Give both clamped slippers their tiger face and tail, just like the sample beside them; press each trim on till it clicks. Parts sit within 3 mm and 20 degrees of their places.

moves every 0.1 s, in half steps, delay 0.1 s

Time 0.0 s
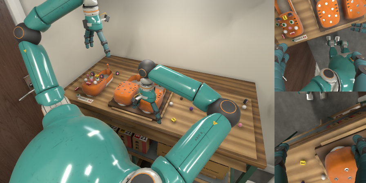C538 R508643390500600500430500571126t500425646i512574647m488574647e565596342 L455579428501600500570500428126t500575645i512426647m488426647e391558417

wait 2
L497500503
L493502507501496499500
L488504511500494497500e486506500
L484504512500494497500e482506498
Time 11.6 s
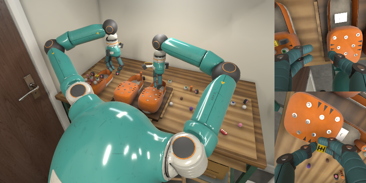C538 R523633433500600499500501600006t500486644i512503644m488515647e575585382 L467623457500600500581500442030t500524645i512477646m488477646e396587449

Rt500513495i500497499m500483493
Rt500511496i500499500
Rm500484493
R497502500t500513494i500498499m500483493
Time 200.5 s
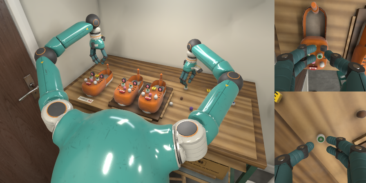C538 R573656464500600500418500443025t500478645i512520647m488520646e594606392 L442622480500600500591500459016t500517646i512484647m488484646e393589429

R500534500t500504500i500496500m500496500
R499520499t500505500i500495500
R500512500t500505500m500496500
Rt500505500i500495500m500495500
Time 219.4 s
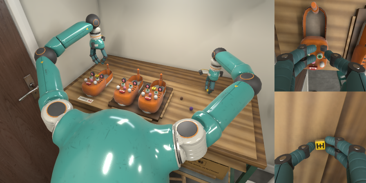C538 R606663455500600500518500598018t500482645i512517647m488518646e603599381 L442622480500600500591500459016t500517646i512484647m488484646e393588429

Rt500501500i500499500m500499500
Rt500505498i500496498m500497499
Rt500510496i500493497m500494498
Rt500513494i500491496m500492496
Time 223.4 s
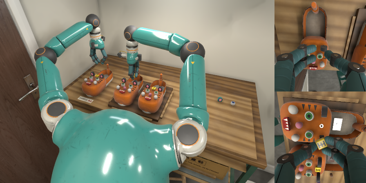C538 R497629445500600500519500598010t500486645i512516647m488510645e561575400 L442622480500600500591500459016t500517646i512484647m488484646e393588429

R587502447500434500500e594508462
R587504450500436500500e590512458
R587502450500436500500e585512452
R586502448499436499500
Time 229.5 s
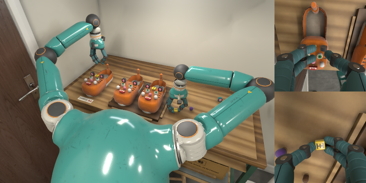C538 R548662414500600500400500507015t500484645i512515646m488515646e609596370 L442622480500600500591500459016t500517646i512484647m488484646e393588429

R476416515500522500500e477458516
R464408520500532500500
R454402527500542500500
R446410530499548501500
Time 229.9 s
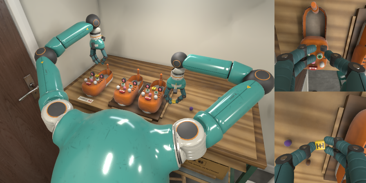C538 R542643418500600501404500526015t500484645i512515646m488515646e602587376 L442622480500600500591500459016t500517646i512484647m488484646e393588429

R434434538500558500500
R425460546500568500500
R421482548500572500500e428470555
R421494548500574500500e425472549
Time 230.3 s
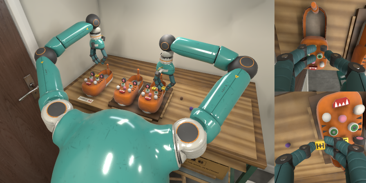C538 R527630427500600500425500567015t500484645i512515646m488515646e588580388 L442622480500600500591500459016t500517646i512484647m488484646e393589429

R421498548500574500500e425480546
R421498548501574501500e423484544
R420498546501574501500e420484538
R420498546501574501500e414488535
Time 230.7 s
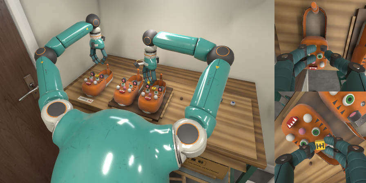C538 R509630437500600500472501596015t500484645i512515646m488515646e570575397 L442622480500600500591500459016t500517646i512484647m488484646e393588429

R420498549500574500500e410492531
R423500546500572500500e410498528
R434508538503560500500e425500520
R451518530503546500500e445506514
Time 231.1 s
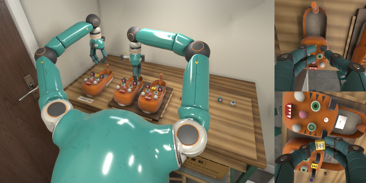C538 R492630447500600499526501597015t500484645i512515646m488515646e551575403 L442622480500600500591500459016t500517646i512484647m488484646e393588429

R474514516501526501500
hold
hold
R501500499500500500500
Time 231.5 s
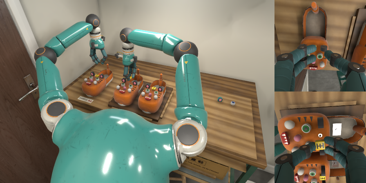C538 R487632450500600500541500591015t500484645i512515646m488515646e547576404 L442622480500600500591500459016t500517646i512484647m488484646e393588429

R500502500
R494510503500504500500
R491520505500506500500
R493526504500504500500
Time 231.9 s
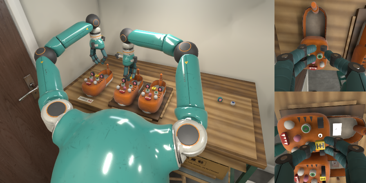C538 R486634450500600500543500590015t500484645i512515646m488515646e546577405 L442622480500600500591500459016t500517646i512484647m488484646e393588429

R499528501
R500522500
R501516501
R500514500
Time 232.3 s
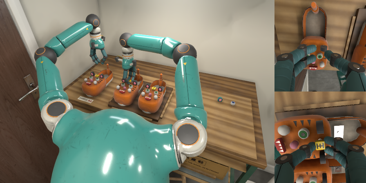C538 R486639450500600500544500590015t500484645i512515646m488515646e547579406 L442622480500600500591500459016t500517646i512484647m488484646e393588429

R500516500
R500520500
R500528500
R500528500
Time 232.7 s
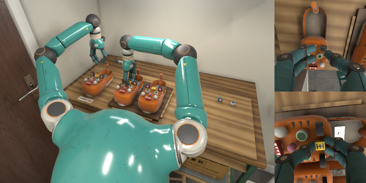C538 R486641450499600501544500590014t500484644i512515646m488515646e547580406 L442622480500600500591500459016t500517646i512484647m488484646e393588429

R501524501
R501508501
R501492501e493488496
R501492501e496490496
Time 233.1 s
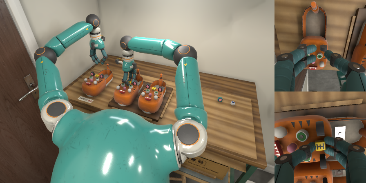C538 R486641450500600500544500590014t500484644i512515646m488516645e547579406 L442622480500600500591500459016t500517646i512484647m488484646e393589429

hold
hold
hold
R500498500t500509497i500494498m500494498
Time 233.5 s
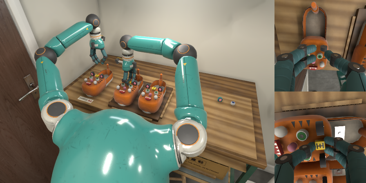C538 R486641450500600500544500590017t500482645i512516646m488517646e547579406 L442622480500600500591500459016t500517646i512484647m488484646e393588429

R500500500t500503499i500498499m500498499
Rt500499500i500501500m500501500
Rt500498500i500502500m500502500
Rt500498500i500502500m500502500
hold
R500498500
R500488500
R501474499
R507458493
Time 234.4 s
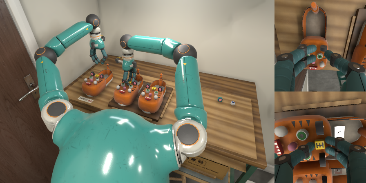C538 R486639450500600500544500590020t500481645i512518646m488518646e547578405 L442622480500600500591500459016t500517646i512484647m488484646e393588429

R519446485500498500500t500496500i500505500m500504500
R539448468500496500500t500491500i500510500m500509500
R556456455500494500500t500491500e563466467
R566462448500492500500m500507500
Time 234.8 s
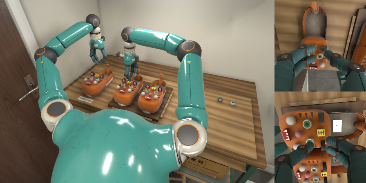C538 R492628445500600500542500591031t500475645i512523646m488523646e556572400 L442622480500600500591500459016t500517646i512484647m488484646e393588429

R569466445499492499500
R566468445499494499500
R562468449500494500500
R553474457500494500500e555488459
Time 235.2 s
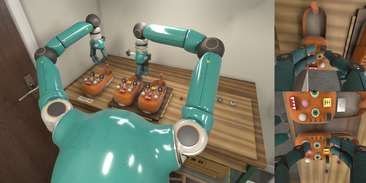C538 R507621434500600501537499593039t500471645i512528646m488528646e572568391 L442622480500600500591500459016t500517646i512484647m488484646e393588429

R540482467499496499500e536490468
R522490482
hold
hold
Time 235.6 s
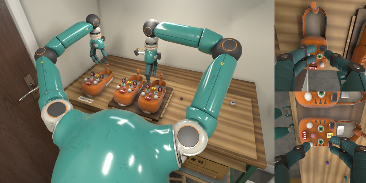C538 R514617428500600500535500594040t500471645i512528646m488528646e577567387 L442622480500600500591500459016t500517646i512484647m488484646e393589429

hold
hold
hold
hold
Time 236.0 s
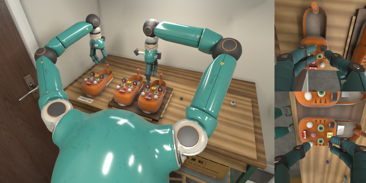C538 R514617428500600500535500594040t500471645i512528646m488528646e577567387 L442622480500600500591500459016t500517646i512484647m488484646e393588429

hold
hold
hold
hold
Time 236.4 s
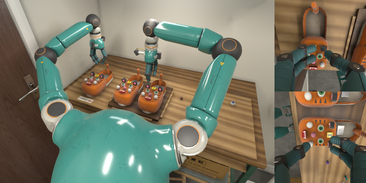C538 R514617428500600500535500594040t500471645i512528646m488528646e577567387 L442622480500600500591500459016t500517646i512484647m488484646e393588429

hold
hold
hold
hold
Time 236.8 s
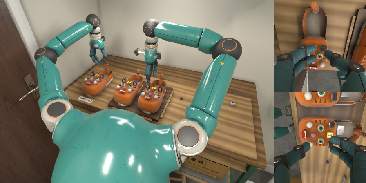C538 R514617428500600500535500594040t500471645i512528646m488528646e577567387 L442622480500600500591500459016t500517646i512484647m488484646e393589429

done
